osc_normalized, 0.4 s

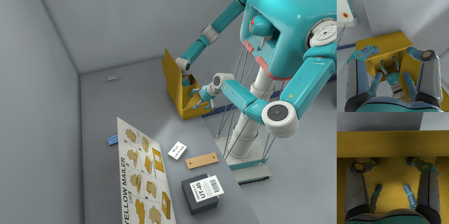R 457 -91 15, 0 1 -100, -82 58 1, 79, tips 0 -46 123, 47 0 123, 0 46 123, -46 0 123. L 416 102 135, 36 -37 -86, 67 74 -4, 79, tips 0 46 123, 46 0 123, 0 -46 123, -43 0 123. Base. Camera 649 799 891, -7 -66 -75, -98 17 -6

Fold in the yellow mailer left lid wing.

[0.000, 0.000, 0.000, 0.000, 0.000, 0.000, -0.26, 0.000, 0.000, 0.000, 0.000, 0.000, 0.000, 0.000, 0.002, -0.007, 0.000, 0.000, 0.000, 0.285, -0.166, 0.026, 0.135, 0.013, 0.017, -0.26, 0.000, 0.000, 0.000, 0.000, 0.000, 0.000, 0.000, 0.000, 0.000, -0.008, 0.000, 0.005, 0.000, 0.000, 0.000]
